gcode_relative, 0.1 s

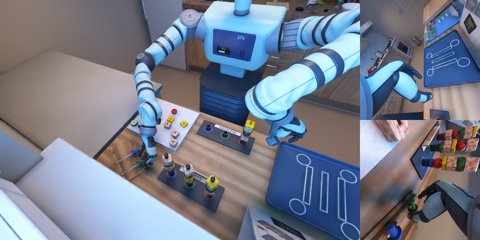R 701 -120 39, 52 -41 -75, 45 88 -16, 26, tips 13 12 105, 12 66 106, 6 37 62. L 497 295 200, -4 -3 -100, 54 -84 0, 27, tips 13 -12 105, 12 -66 106, 6 -37 62. Base. Camera 857 199 634, -52 -38 -77, -51 86 -8

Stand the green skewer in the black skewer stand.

T1 G91 G1 X5.7 Y-3.0 Z-3.0 A0.5 B-0.4 C0.5 S19.2
T1 M100 (thumb) 0.0 2.0 0.0
T1 M100 (index) 0.0 -3.0 0.0
T2 G91 G1 X0.0 Y0.0 Z0.0 A0.0 B0.0 C0.0 S28.1
